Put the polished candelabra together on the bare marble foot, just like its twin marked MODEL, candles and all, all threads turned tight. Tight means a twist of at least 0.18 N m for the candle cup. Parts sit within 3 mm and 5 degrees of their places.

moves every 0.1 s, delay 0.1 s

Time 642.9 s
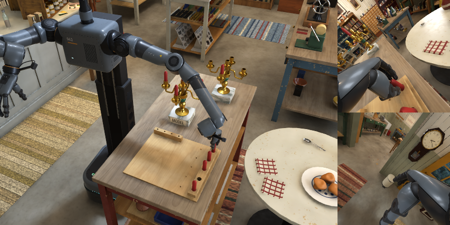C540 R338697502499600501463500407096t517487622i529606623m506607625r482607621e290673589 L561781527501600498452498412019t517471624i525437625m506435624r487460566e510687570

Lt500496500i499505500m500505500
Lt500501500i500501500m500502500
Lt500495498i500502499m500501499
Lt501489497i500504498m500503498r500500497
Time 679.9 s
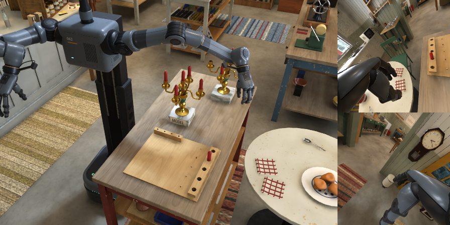C540 R338697502499600501463500407096t517487622i529606623m506607625r482607621e290673589 L594733560501600499474501597038t517480624i526426625m506426624r487459566e510652581

L463516455500521501500
L463516455500521500500
L463516455500522500500
L464518456500521500500
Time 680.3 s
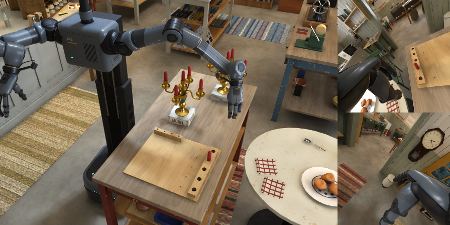C540 R338697502499600501463500407096t517487622i529606623m506607625r482607621e290673589 L577741540501600500507500600038t517480624i526426625m506426624r487459566e508649579

L465521457500520500500
L467524459500518500500
L470527464500515500500
L476530471499511500500
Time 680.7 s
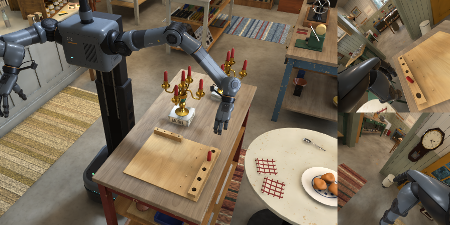C540 R338697502499600501463500407096t517487622i529606623m506607625r482607621e290673589 L562751522502600500535499594038t517480624i526426625m506426624r487459566e509652578

L482530477499508500500
L488528486500505500500
L493525492500503500500
L496519496
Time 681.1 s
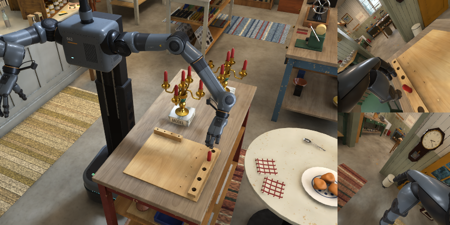C540 R338697502499600501463500407096t517487622i529606623m506607625r482607621e290673589 L555764513502600500545499589038t517480624i526426625m506426624r487459566e512663577

L498513498
L499507500
hold
hold
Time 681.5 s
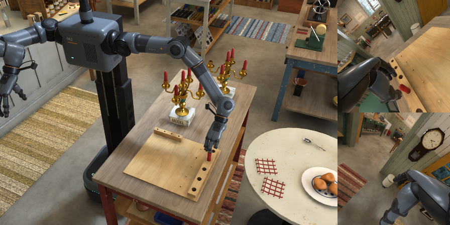C540 R338697502499600501463500407096t517487622i529606623m506607625r482607621e290673589 L554769512502600500546499589038t517480624i526426625m506426624r487459566e513668578

L500505501
L500511501
L499518501499500501500
L500522500
